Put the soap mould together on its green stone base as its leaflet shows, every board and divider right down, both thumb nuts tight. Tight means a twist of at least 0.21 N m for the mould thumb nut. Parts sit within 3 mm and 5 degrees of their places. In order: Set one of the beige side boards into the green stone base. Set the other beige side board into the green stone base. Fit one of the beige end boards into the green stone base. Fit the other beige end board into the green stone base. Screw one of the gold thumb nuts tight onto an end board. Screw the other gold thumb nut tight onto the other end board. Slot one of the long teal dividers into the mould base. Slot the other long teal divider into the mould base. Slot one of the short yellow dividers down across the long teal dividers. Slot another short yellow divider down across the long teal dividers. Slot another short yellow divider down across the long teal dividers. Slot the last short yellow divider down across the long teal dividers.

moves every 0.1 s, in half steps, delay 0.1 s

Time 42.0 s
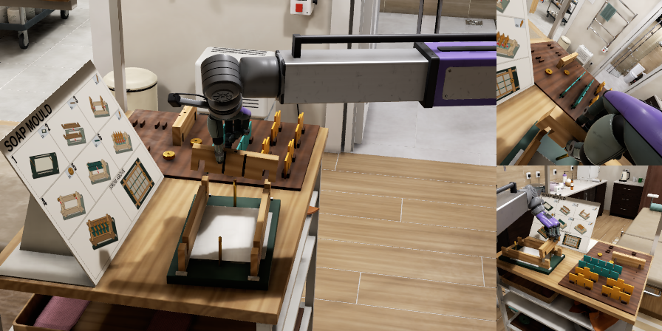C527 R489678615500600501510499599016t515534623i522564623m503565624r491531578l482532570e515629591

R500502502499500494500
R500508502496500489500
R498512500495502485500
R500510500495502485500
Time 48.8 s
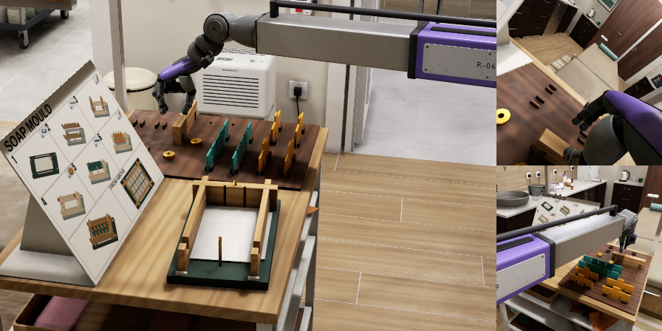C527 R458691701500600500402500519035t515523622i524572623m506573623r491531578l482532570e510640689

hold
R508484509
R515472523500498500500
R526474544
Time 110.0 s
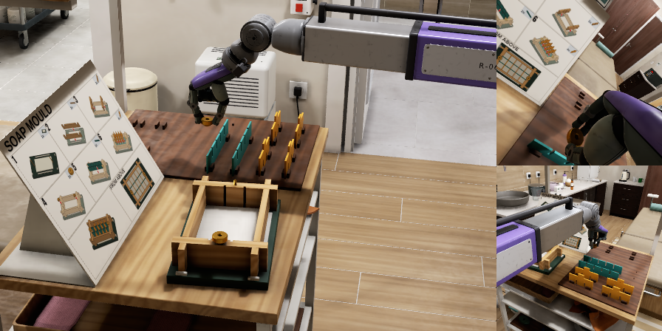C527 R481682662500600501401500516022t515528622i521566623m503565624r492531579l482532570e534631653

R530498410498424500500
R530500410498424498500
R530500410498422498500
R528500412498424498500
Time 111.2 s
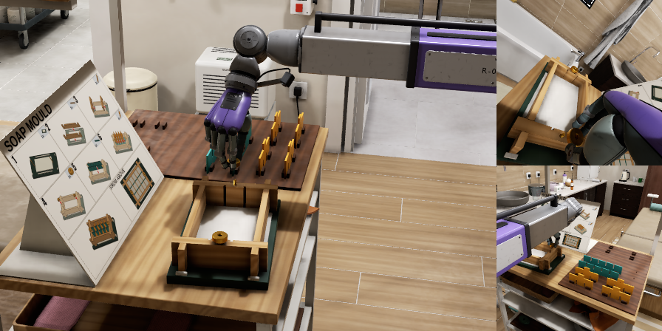C527 R495684616500600501463501407022t515528622i521566623m503565624r492531579l482532570e527634638

R502512498
hold
hold
R502498500
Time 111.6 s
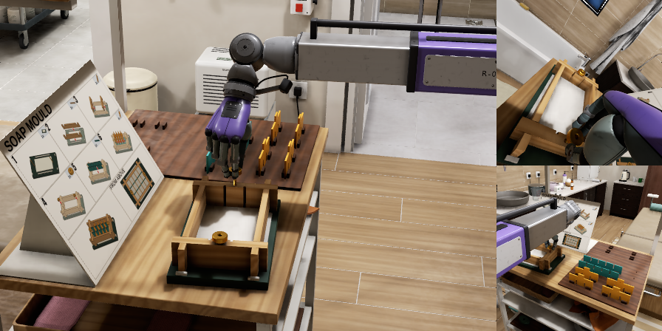C527 R496687615501600500466500406022t515528622i521566623m503565624r492531579l482532570e526636638

hold
R503504497505500503500
R503510497509500504500
R503510497
R502508500
R502506502
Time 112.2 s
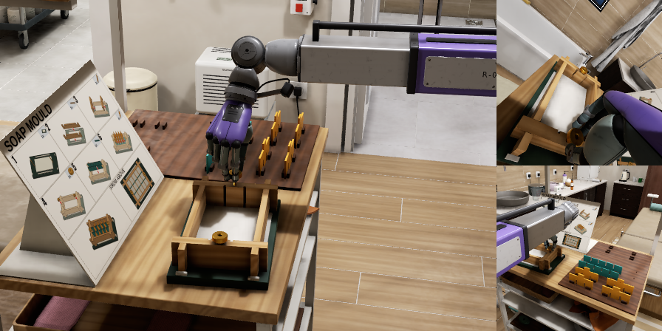C527 R496689614499600504466504406022t515528622i521566623m503565624r492531579l482532570e527636636

R502508502
hold
hold
hold
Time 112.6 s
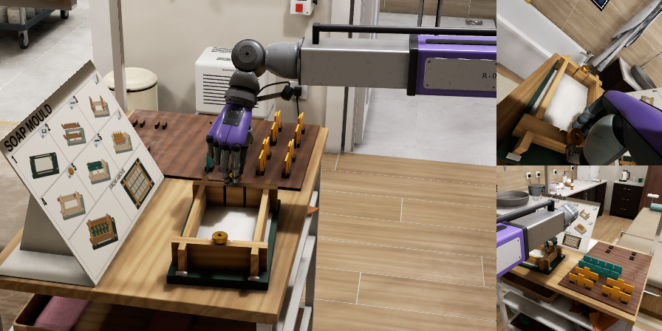C527 R496690614499600504466504406022t515528622i521566623m503565624r492531579l482532570e527638636

R502500500500508500500
R502502500502520502500
R502502500502546502500
R500500500502568502500
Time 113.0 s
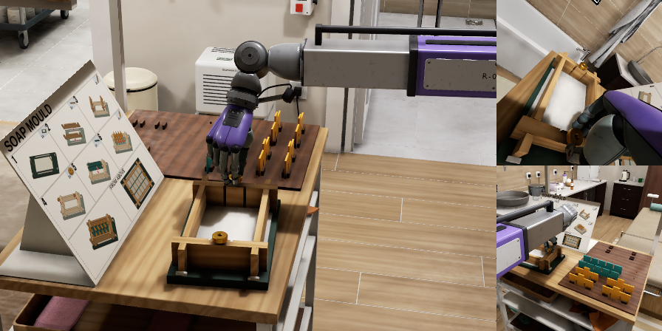C527 R496690614499600505454504411022t514528622i521566623m503565624r492531579l482532570e531638634

R500500500500584500500
R500500500500588502500
R500500500500588502500
R500498502500588502500
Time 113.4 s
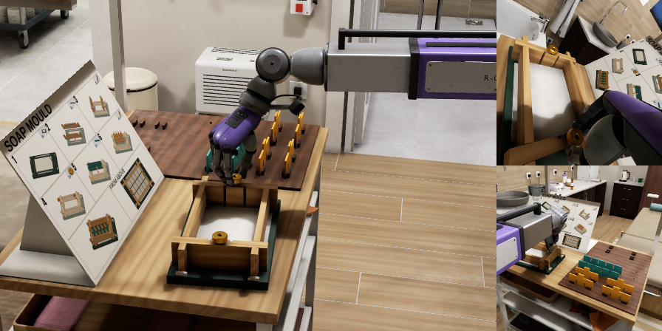C527 R496691614502600505414504449022t514528622i521566623m503565624r492531579l482532570e542638626

R500498502500588502500
R500498502500582502500
R500498500500556502500
hold
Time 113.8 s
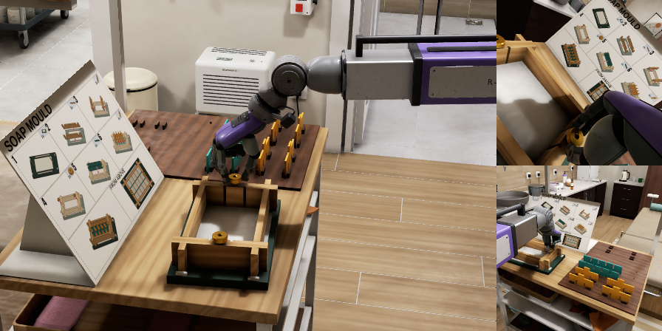C527 R495690614504600503400504500022t514528622i521566623m504565624r492531579l482532570e547638616

R502498502500506500500
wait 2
R500500502t500502500i500499500m500499500
R498500502498500502500t500499500i500499500m500499500
R496500501i500501500m500501500
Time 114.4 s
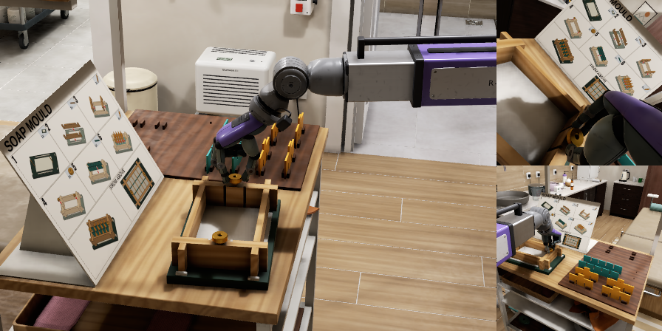C527 R495691614504600503400504500022t514528623i521566623m503565625r492531579l482532570e547638616

R492500502497500505500
R490500502497500505500t500500499i500502500m500502500
R488498501495500505500i500502500m500502500
R485500489t500499499i500505500m500505500
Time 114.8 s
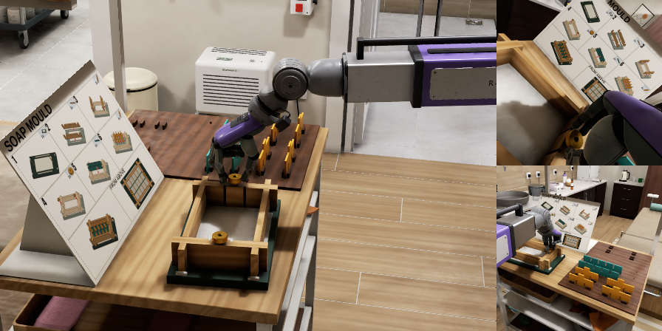C527 R494691614501600502400501500029t514523623i521567623m503566625r492531579l482532570e546639617

R481500479t501497499i501508500m501510499
R473500477t503498499i501508500m502509499
R464498485t504501499i502505500m502506499
R461498500t503504499i501501500
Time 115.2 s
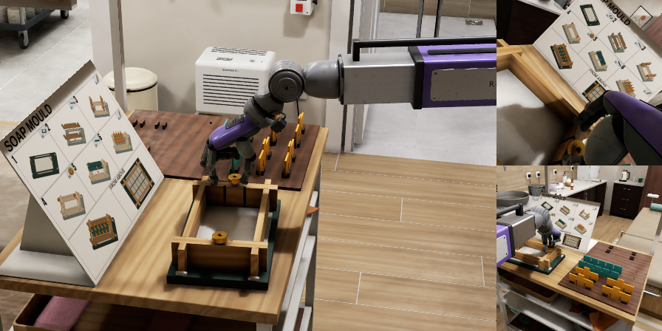C527 R490691611500600501400500500047t515514623i522576623m505576624r492531579l482532570e542639614

R465498518t500505498m501500499
R478498531t498506499
R492498539t494506499
R510498539
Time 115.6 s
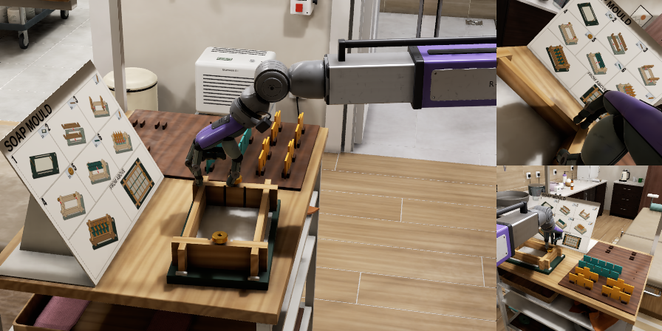C527 R484691613500600500400500501041t523520621i523576623m506576623r492531579l482532570e537639617

R527500533t489498500
R540500516t490493501
R543502501t493489502
R537500484t497487503
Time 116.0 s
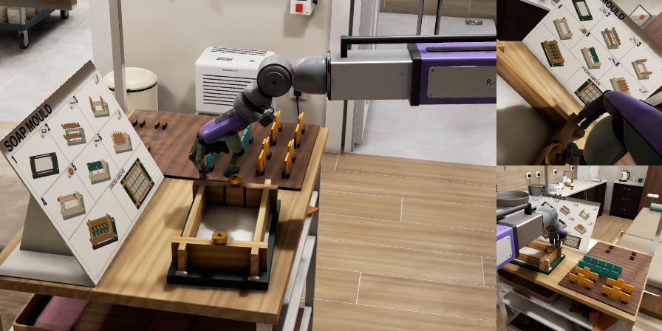C527 R489691618500600500400500501035t510526620i523576623m506576623r492531579l482532570e542639620

R527500472t500488502
R509498465t503492501
R493498467t504498501
R477498476t504503500
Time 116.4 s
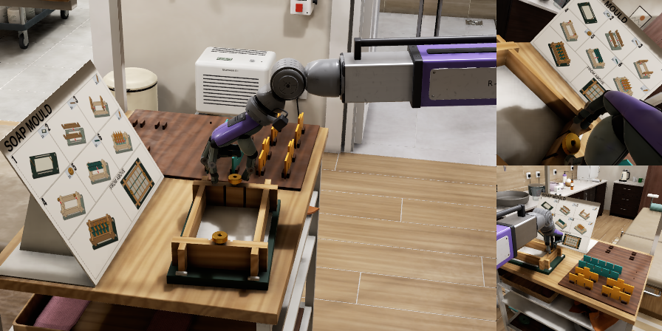C527 R492691613500600500400500500047t511514622i523576623m506576623r492531579l482532570e545639615

R466498487t504506500
R462500502t503508499
R465500518t501510499
R478500533t498510499
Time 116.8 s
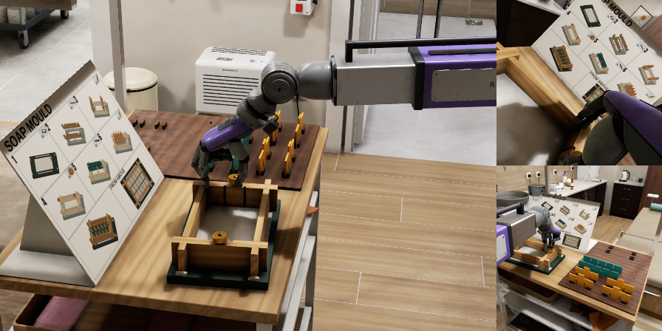C527 R486691611500600500400500501047t519514622i523576623m506576623r492531579l482532570e538639615

R494498540t495508499
R512498538t492504499
R527500533t491499500
R538500516t492494501
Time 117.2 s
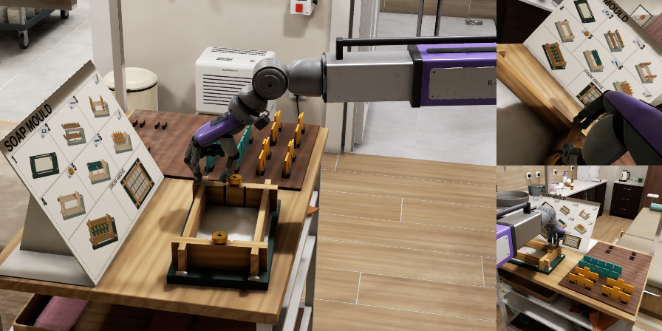C527 R486691617500600500400500501031t516530620i523576623m506576623r492531579l482532570e539639620

R542500503t494490502
R538500486t498488502
R529500473t501487502
R511500465t505490502
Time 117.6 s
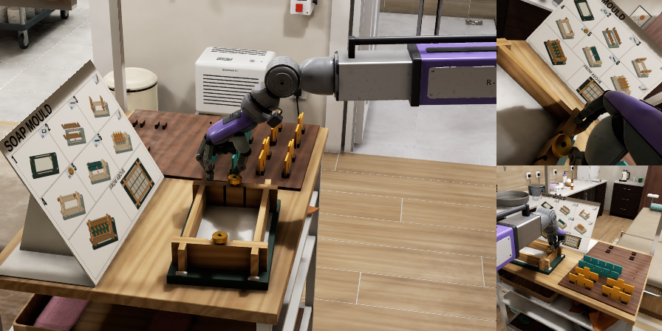C527 R492691616500600500400500500041t508520621i523576623m506576623r492531579l482532570e545639619

R494498464t507494501
R476498474t505498501
R466498487t504501500
R464498504t503503500
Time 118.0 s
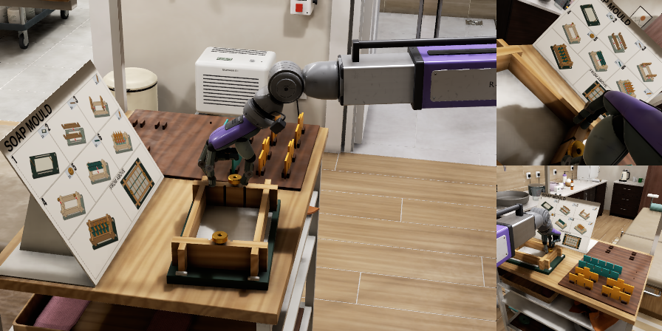C527 R489691611500600501400500500050t516511623i523576623m506576623r492531579l482532570e542639614

R467498517t501506499
R478498531t498508499
R492500539t494509499
R511500541t492508499
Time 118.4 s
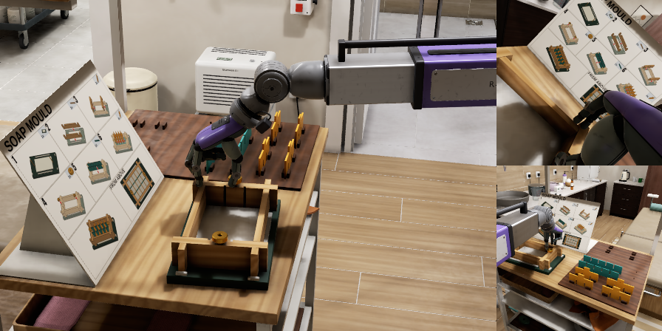C527 R484691613500600500400500501044t525517622i523576623m506576623r492531579l482532570e537639617

R528500537t490502500
R541500520t488495501
R546502503t490490502
R540502485t494486502
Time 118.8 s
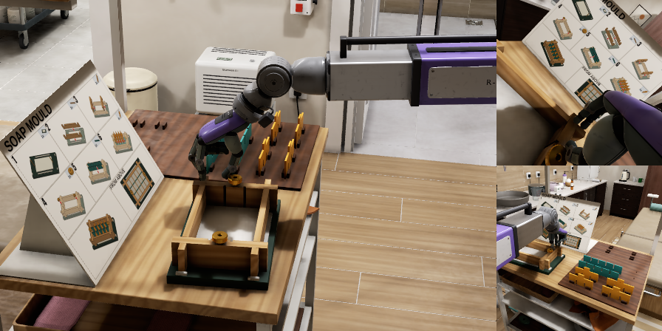C527 R489691618500600500400500501032t511529620i523576623m506576623r492531579l482532570e542639620

R529502473t499485502
R511500465t503489501
R492498465t505494501
R477498476t505501500
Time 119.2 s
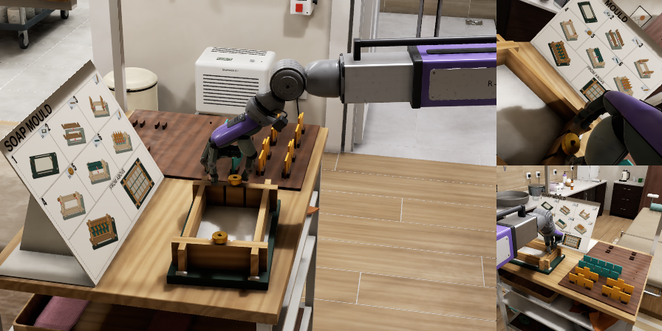C527 R492691612500600500400500500048t510513622i523576623m506576623r492531579l482532570e545640615

R467498489t505504500
R464498504t503506500
R465498518t501508499
R478498533t498509499
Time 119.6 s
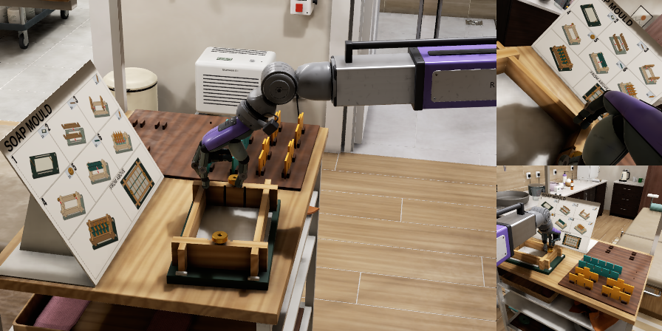C527 R486691611501600500400501501047t520513623i523576623m506576623r492531579l482532570e538640615

R494498540t495509499
R513500540t491507499
R528500535t489501500
R539500518t490495500
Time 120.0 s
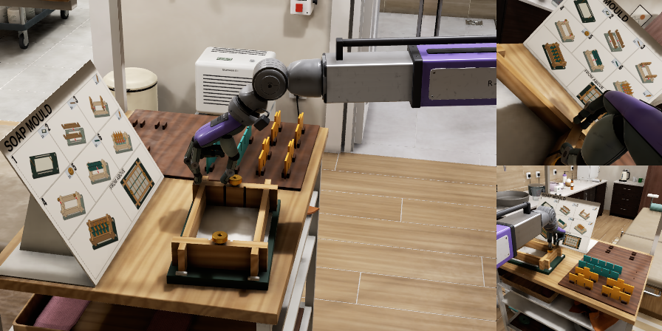C527 R485691617500600500400500501032t519529620i523576623m506576623r492531579l482532570e539639620

R544500503t493490501
R538500486t497488502
R529500473t501488502
R509500465t504491502
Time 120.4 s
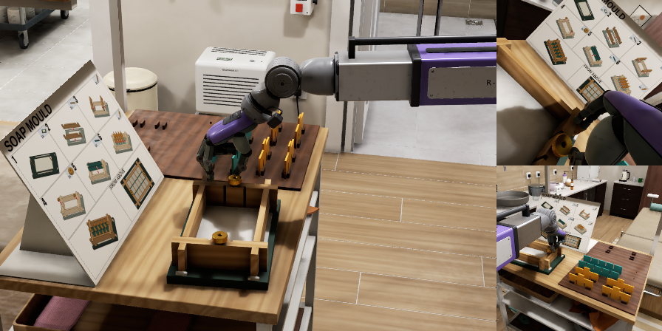C527 R492691616500600500400500500042t509519621i523576623m506576623r492531579l482532570e545640619

R492500465t505495501
R476498474t504498501
R467498489t504502500
R462498504t503504500
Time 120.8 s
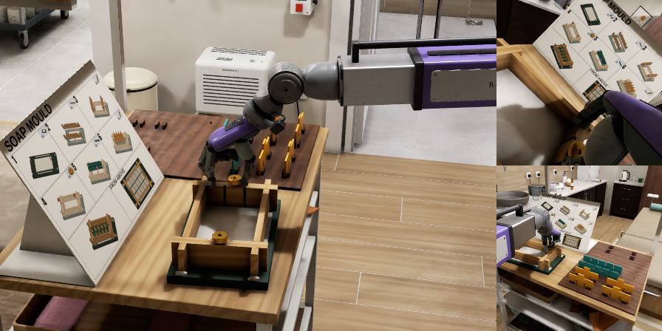C527 R489691611500600501400500500050t515511623i523576623m506576623r492531579l482532570e542640614

R465498520t501507499
R478498531t498509499
R494500540t494509499
R513500540t492509499
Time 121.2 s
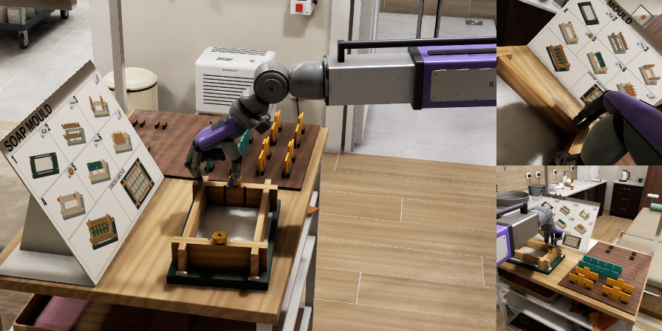C527 R484691614500600500400500501041t525520622i523576623m506576623r492531579l482532570e537640617

R524500538t490503499
R525500523t488496500
Rt490490501
Rt493489502
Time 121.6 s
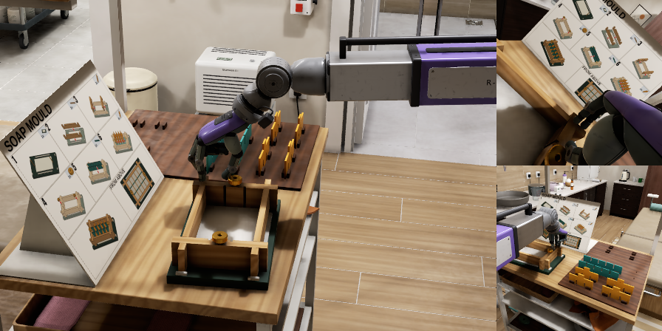C527 R487691619500600500400500501034t514527620i523576623m506576623r492531579l482532570e540640621

Rt500493501
Rt504497501
hold
Rt504500500
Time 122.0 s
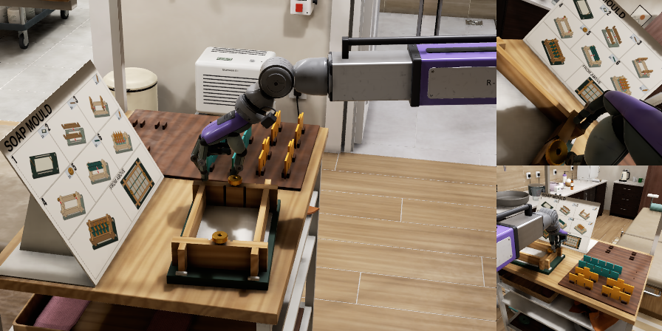C527 R487692619500600500400500500042t513519622i523576623m506576623r492531579l482532570e540640621

Rt504500500
Rt505500500
hold
Rt505501501
hold
Rt505501501
R510500498t506501500
R523500495
R532500487
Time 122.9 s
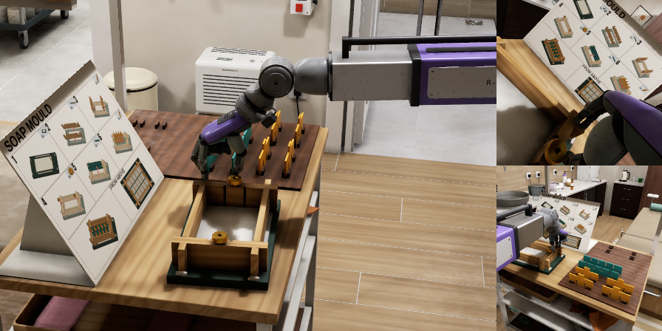C527 R488692619500600500400500500041t514520622i523576623m506576623r492531579l482532570e542640621

R531500475
R517500466t507498500
R500500461t507500500
R483498467
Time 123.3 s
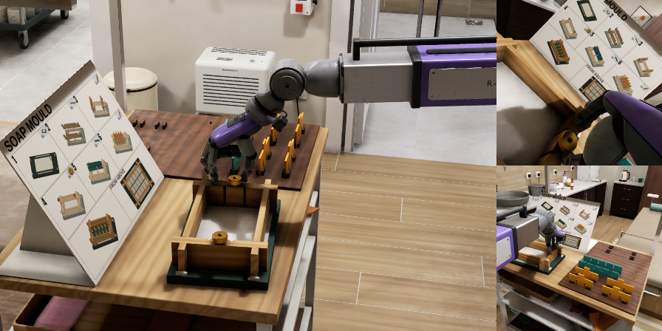C527 R492692614500600500400500500045t517516622i523576623m506576623r492531579l482532570e545640617

R469498478
R464498495t500503500
R465498509t498504500
R474498524t496504500
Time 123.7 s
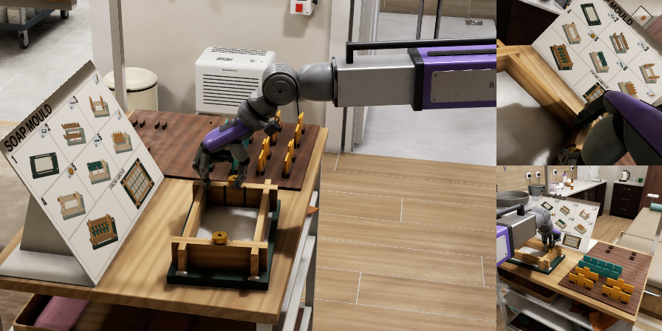C527 R486692611500600500400500500044t522517622i523576623m506576623r492531579l482532570e539640615

R485498536t494504499
R502500540t493503499
R521500539t491499500
R536500525t490494501
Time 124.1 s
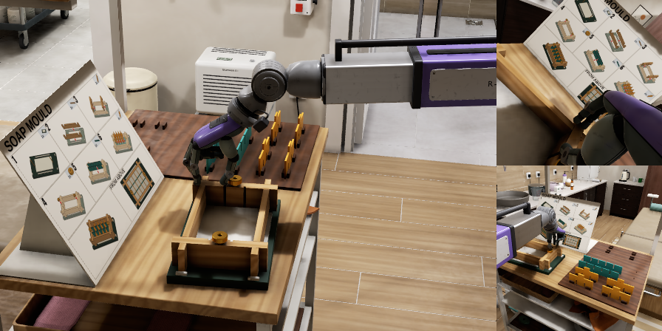C527 R484692616500600500400500501034t520527620i523576623m506576623r492531579l482532570e538640620

R545500509t492491501
R545500499t495489501
R538500498t499490501
R527498500500482500500t502495501
